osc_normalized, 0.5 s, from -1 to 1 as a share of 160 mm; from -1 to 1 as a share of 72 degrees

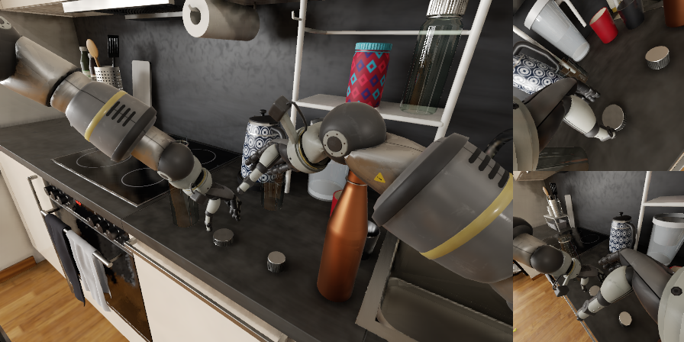R 496 142 233, -33 65 -69, 89 46 0, 81, tips 13 -10 103, 18 89 104, 3 90 105, -11 90 102, -24 88 86. L 550 249 55, 0 0 -100, -96 29 0, 64, tips 13 -3 105, 17 -80 107, 4 -79 105, -10 -80 102, -24 -83 89. Camera 163 -94 433, 76 50 -43, 56 -83 3

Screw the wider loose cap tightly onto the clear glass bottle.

[0.000, 0.001, 0.000, 0.000, 0.000, 0.000, -1.00, 0.000, 0.000, 0.000, 0.000, 0.000, 0.000, 0.000, 0.000, 0.000, 0.000, 0.000, 0.000, 0.000, 0.000, 0.000, -0.003, 0.005, -0.169, 0.000, 0.000, 0.000, -0.53, -0.001, -0.054, 0.001, 0.001, 0.028, 0.009, -0.001, 0.020, 0.000, 0.001, 0.019, 0.000, 0.007, 0.018, 0.012]
